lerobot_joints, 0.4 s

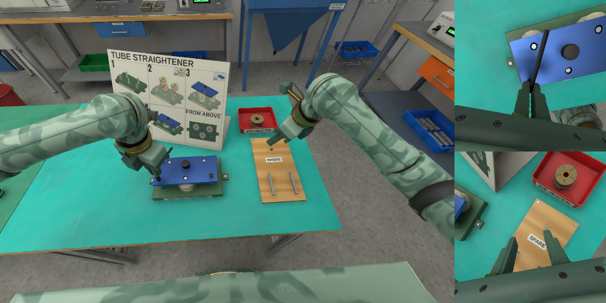R joints 44 39 -38 113 90 -110 -141, 490 -180 129, 29 28 -92, 70 -71 0, 45. L joints 69 44 -74 119 111 -119 83, 401 179 114, 0 1 -100, -46 -89 -1, 5. Torso joints 348. Base. Head -4 54. Camera 135 -5 555, 59 -4 -81, -7 -100 0
{"right_j1.pos": 43.8, "right_j2.pos": 38.8, "right_j3.pos": -37.8, "right_j4.pos": 112.9, "right_j5.pos": 90.5, "right_j6.pos": -109.8, "right_j7.pos": -141.5, "right_grip.pos": 41, "left_j1.pos": 69.3, "left_j2.pos": 44.2, "left_j3.pos": -74.4, "left_j4.pos": 118.6, "left_j5.pos": 111.3, "left_j6.pos": -118.6, "left_j7.pos": 83.5, "left_grip.pos": 5, "t1.pos": 347.9, "forward.pos": 0.0, "left.pos": 0.0, "turn_left.pos": 0.0, "pan.pos": -3.9, "tilt.pos": 54.0}

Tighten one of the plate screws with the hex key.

{"right_j1.pos": 43.7, "right_j2.pos": 38.8, "right_j3.pos": -37.8, "right_j4.pos": 112.9, "right_j5.pos": 90.5, "right_j6.pos": -109.8, "right_j7.pos": -141.5, "right_grip.pos": 41, "left_j1.pos": 68.2, "left_j2.pos": 44.1, "left_j3.pos": -74.5, "left_j4.pos": 118.4, "left_j5.pos": 109.7, "left_j6.pos": -117.8, "left_j7.pos": 82.7, "left_grip.pos": 0, "t1.pos": 347.9, "forward.pos": 0.0, "left.pos": 0.0, "turn_left.pos": 0.0, "pan.pos": -3.9, "tilt.pos": 54.0}
